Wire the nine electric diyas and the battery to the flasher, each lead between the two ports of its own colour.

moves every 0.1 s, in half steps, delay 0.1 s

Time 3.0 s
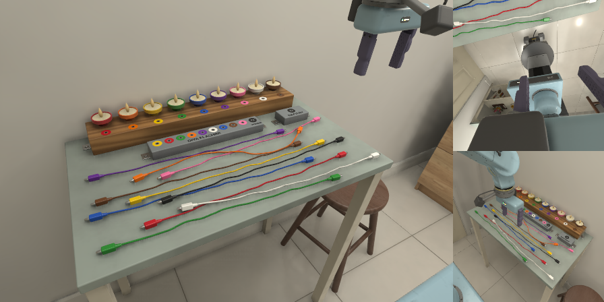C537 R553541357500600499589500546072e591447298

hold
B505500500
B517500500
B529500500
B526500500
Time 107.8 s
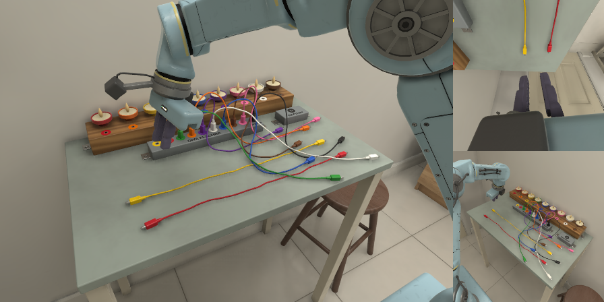C537 R469580355466591478565506424018e543505313

R506574451463510535500
R503576465465510534500
R499568480472508528500
R497556490483504517500
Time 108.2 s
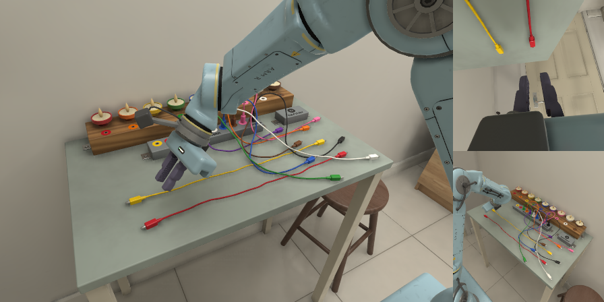C537 R470595345442571460557501418018e544507322

R498542495493502508500
R499530497
R498520499
hold
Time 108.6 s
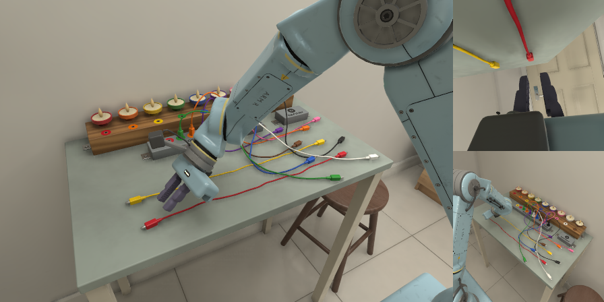C537 R470603344437565457556499417018e542510325

hold
hold
R488508493
R476516484499500502500e477514493
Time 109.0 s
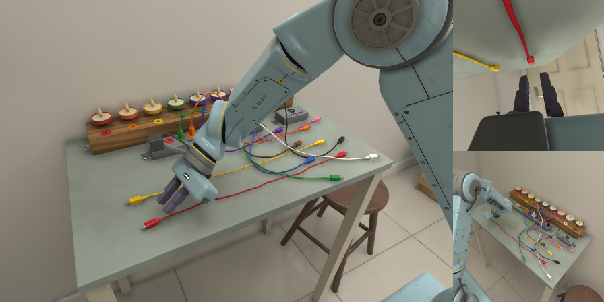C537 R469604343437565457556500417018e540511326

R472522483
R479522488
R486520492
R490518494
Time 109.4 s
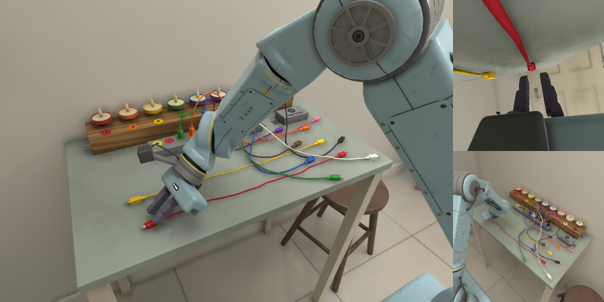C537 R464609340437565457556500417018e536515325

R495514496
R499510497
hold
R500502500
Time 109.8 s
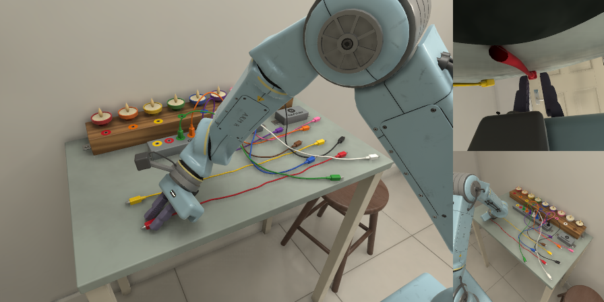C537 R463611340437565457556500417018e534516325

R500500500500500500482
hold
hold
hold
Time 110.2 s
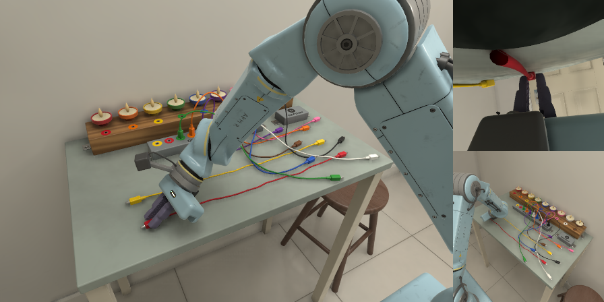C537 R463611340437565457556500417011e534516325

hold
hold
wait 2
R499484502
R499466502504498495500
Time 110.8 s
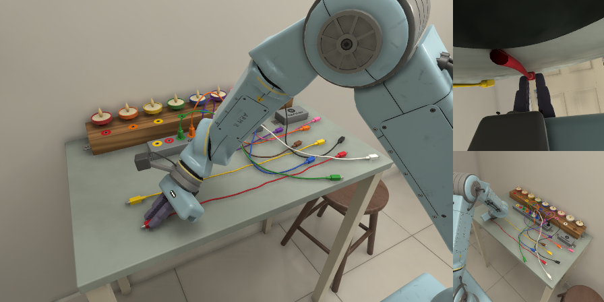C537 R463611340437565457556500417011e535515325

R500446506515494484500
R499432513525492475500
R501420526533492470500e510472435
R499416540537490465500e498484439
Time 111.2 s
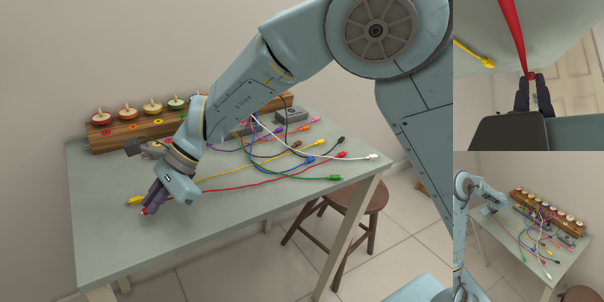C537 R463599342448577463560503420011e538509315

R499420553539490461500e486498458
R501426569541490460500e475512477
R499440579541488460500
R498454587541488460500
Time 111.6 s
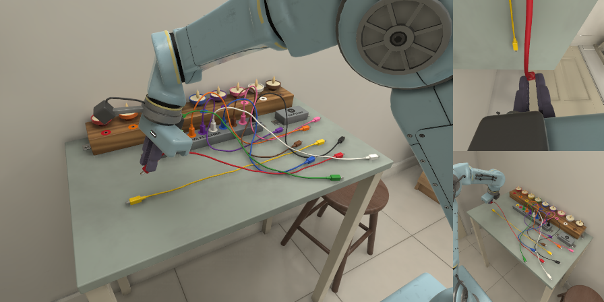C537 R463581355475596486568507427011e533511309

R495470595541490460500
R495482601541490460500
R492502604541488460500
R492518602541488460500
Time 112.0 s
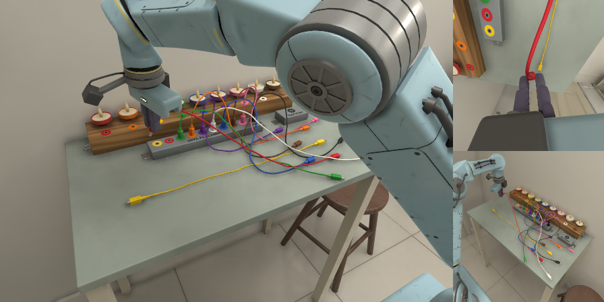C537 R462575375504599515576507435011e521525315

R494538598541488460500
R495552590541488460500
R496562576535488464500
R500568556528490472500
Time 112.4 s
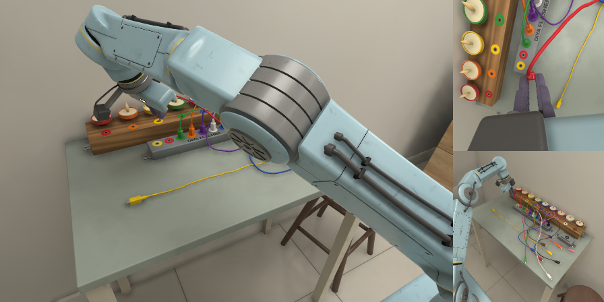C537 R461583396528585545583502444011e510545322

R503558536517494483500
R503546520
R502532511
R502524505
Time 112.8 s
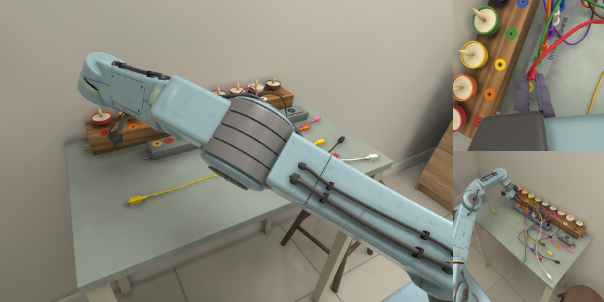C537 R462594403535576554585500447011e507552323

R501514503
hold
hold
hold
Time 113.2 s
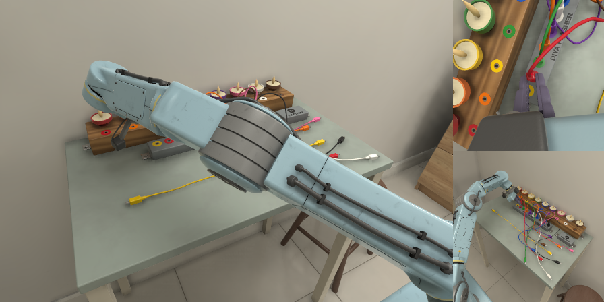C537 R462597403534577554585499447011e507552323

hold
R501510498
R501520498501502498500
R499524497
R498522499
R500518500
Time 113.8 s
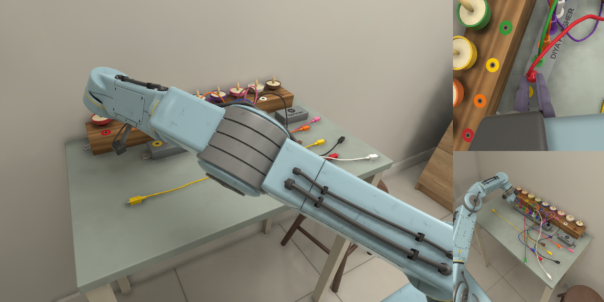C537 R462600403535576554584499446011e506554323

R500516500
R500518500
R500524500
R500528500
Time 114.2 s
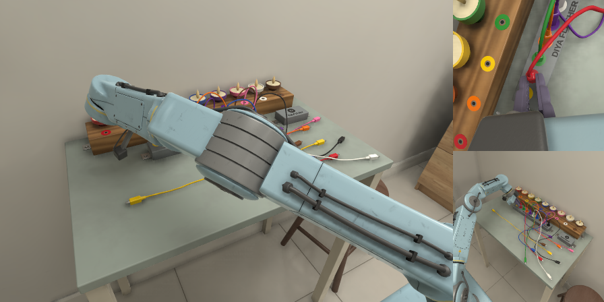C537 R462604403535576555584499446011e505556322

R500530500
hold
hold
R502512501
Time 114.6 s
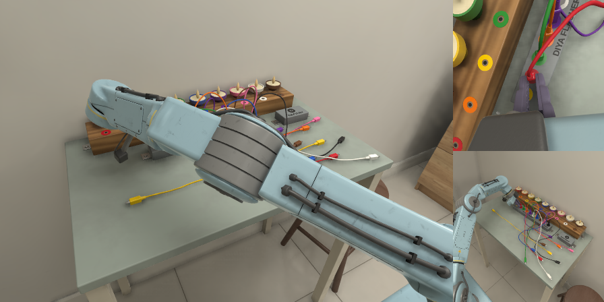C537 R462605403536575555585499447011e505556322

R502498501
R502496501
hold
hold
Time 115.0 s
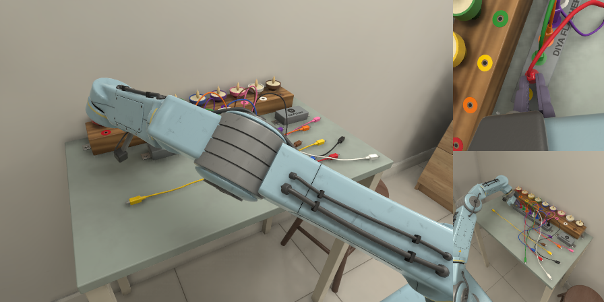C537 R462605403535576554584499446011e505556323

R501496498500500500510
R501496498500500500504
R501496498
hold
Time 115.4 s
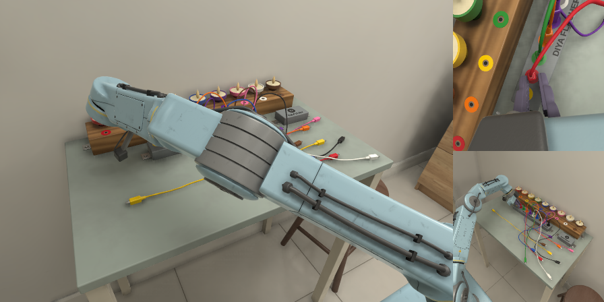C537 R462604403535577554584499446015e505555322

R498494495
R490484487
R483468476500500500503
R477452470
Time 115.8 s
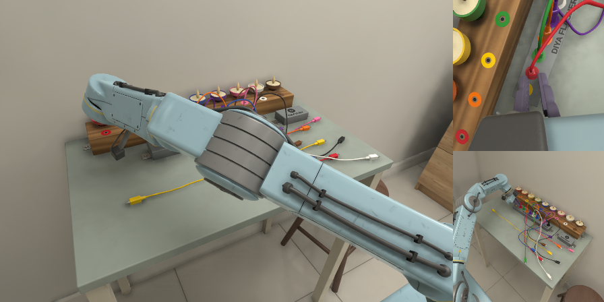C537 R460602401535577554584499446015e505555322

R480436469493502506500
R483424472482506519500
R490420477473512530500
R494422476467514534500
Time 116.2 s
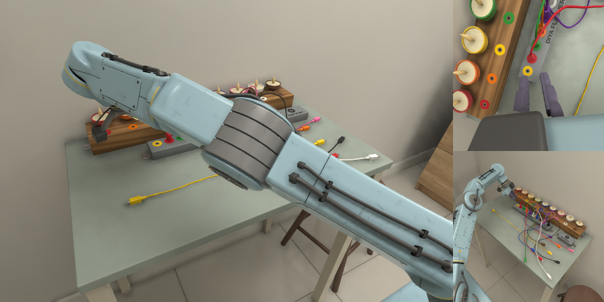C537 R456585394527586543582503442018e509550326

R498432467464512538500
R501444453463512541500
R503462441464514538500
R505484438467514536500
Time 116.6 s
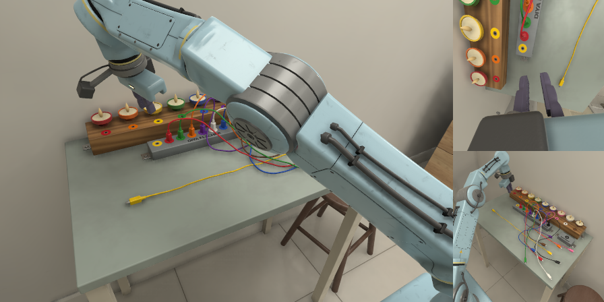C537 R456573385504598517574509433018e517535326

R506502436467512535500
R511516433467512536500e549424461
R509528437466512538500
R511540444466514538500
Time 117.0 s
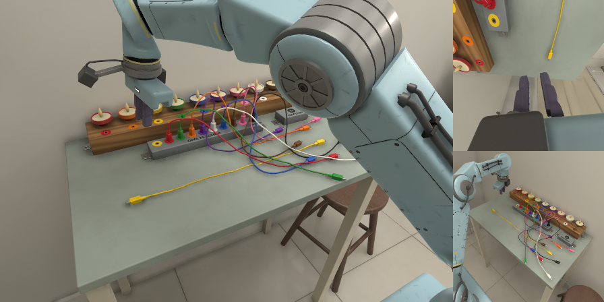C537 R457575372481598497565510425018e526521319

R509552450464514538500
R504562461464512538500
R503568469463512539500
R502570479464512538500
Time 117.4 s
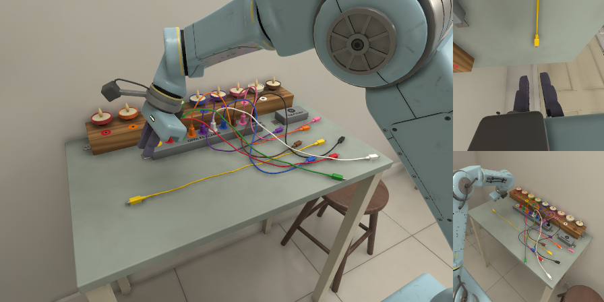C537 R459589361450582473553505416018e536513321

R499566485467512535500
R498556493478508524500
R498546495488504515500
R497534497495502507500
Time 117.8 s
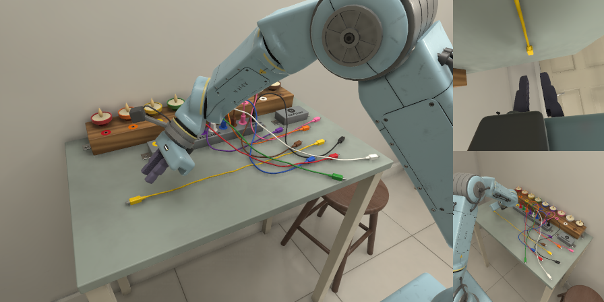C537 R459600359434567465547500412018e537515329

R498524499
R498510499
hold
hold
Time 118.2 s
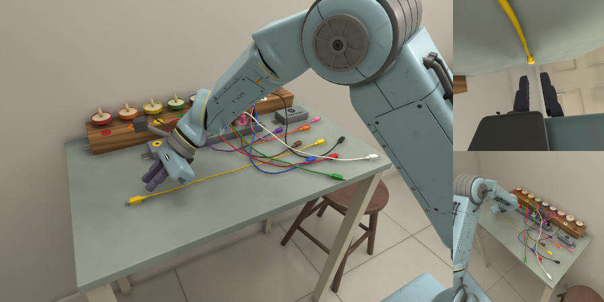C537 R458604359433565464547500412018e536518331

R488510493
R475518488499502502500
R471524487
R476522489500502500500
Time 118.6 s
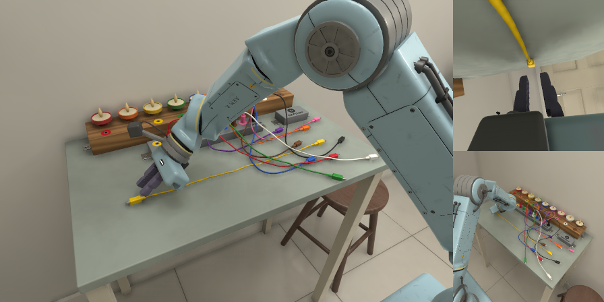C537 R454607357432565465546500411018e533520331

R484522492
R491518495e484512496
R494514498
R496510499
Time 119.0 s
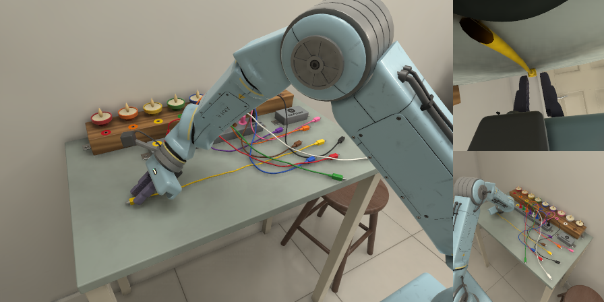C537 R452611355432565465546499411018e530522331

R500506500
hold
R500500500
R500500500500500500482
hold
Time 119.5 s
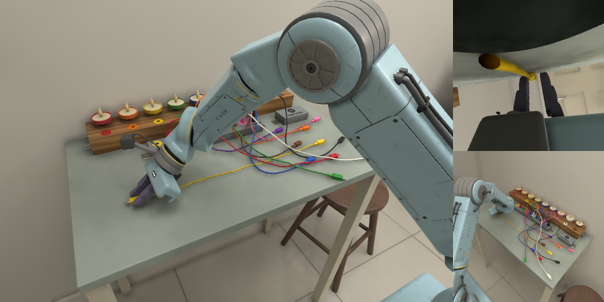C537 R451612355432565465546500411018e529523331

R500500500
hold
hold
hold
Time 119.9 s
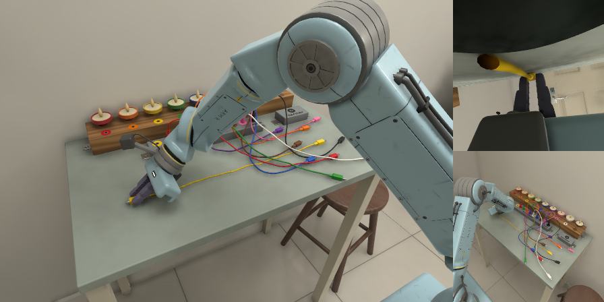C537 R451612355432565465546500411011e529523331

hold
hold
R499484502503500499500
R499466502506498496500
R501446503517492483500
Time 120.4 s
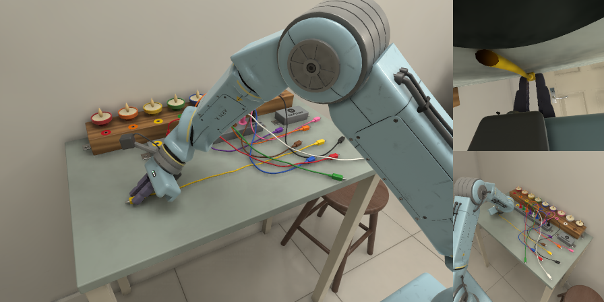C537 R451609356433566466546500411011e530521329

R500434506528486472500
R501424513536482467500
R502424522540482464500
R504426529540482462500
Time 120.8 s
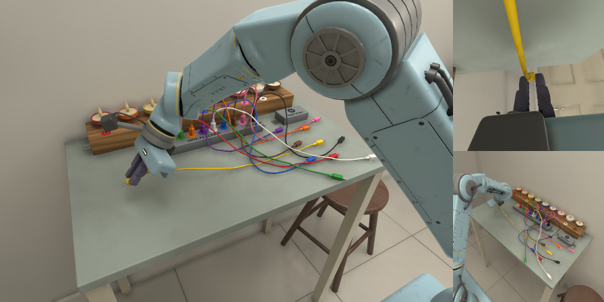C537 R452595358451584476556509418011e530517318

R505430536540482462500
R507438548540482462500
R505446558540480462500
R504462566540480462500
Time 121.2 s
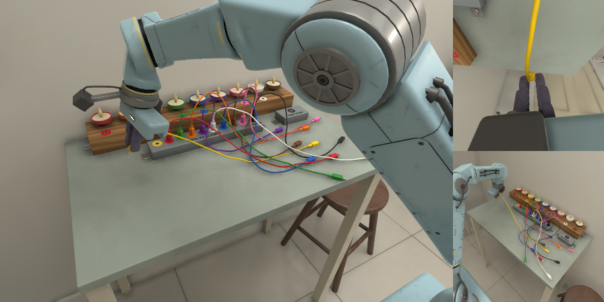C537 R453580367479598498570514430011e524521315

R504476572540482462500
R502496578543482461500
R501516580542480463500
R500536573540480462500
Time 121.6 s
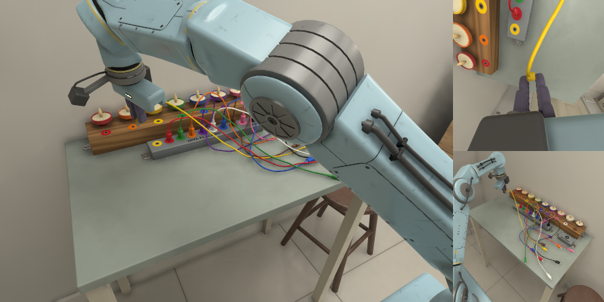C537 R454577383504596527583512446011e515534320

R501550565540482462500
R501562552536482467500
R504564540531484471500
R502556527520490482500
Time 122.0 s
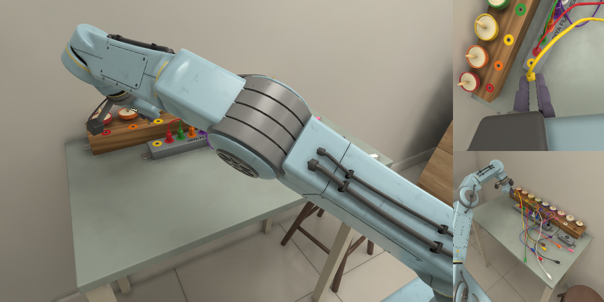C537 R454587396522581554592502460011e508547319

R502546516
R505530510
R502522505
R499512502
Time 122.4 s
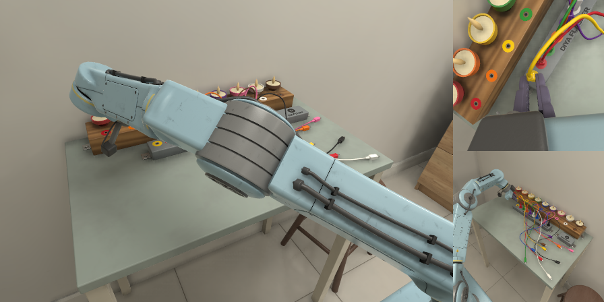C537 R455596399524576560593499463011e506550318

hold
R500502500
hold
R500502500
R500510500500502500500
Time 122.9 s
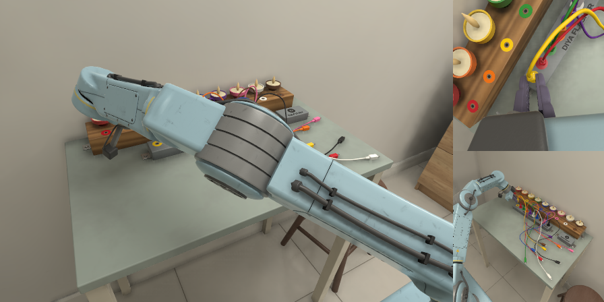C537 R455597399524577560593500463011e506550318

R501520498499502497500
R500524500
R500520500
R500516500
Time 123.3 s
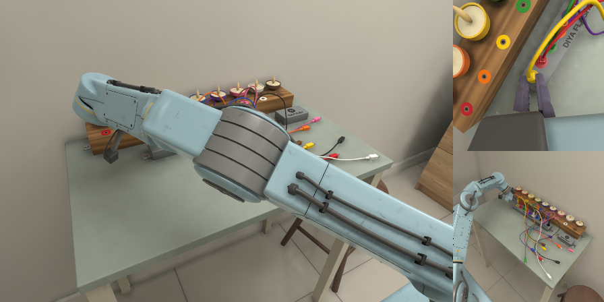C537 R455601399526577559592498462011e505553318

R500516500
R500520500
R501524498
R500532500
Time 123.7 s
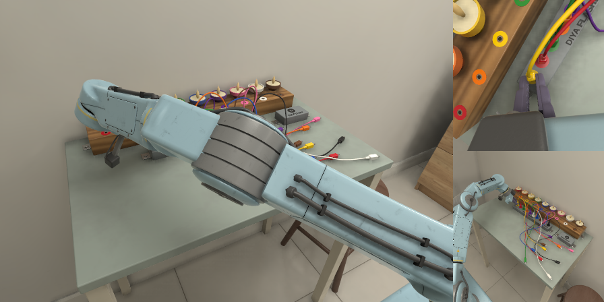C537 R455604399525576560593499462011e505553318

R502538501
R502536501
R502526501
R502514501496502500500
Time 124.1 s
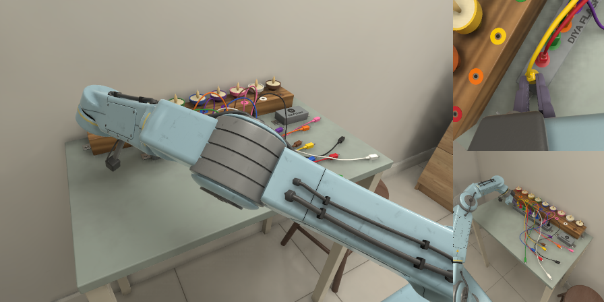C537 R455605399525575561593499462011e504554318

R502500501
R502496501
hold
hold
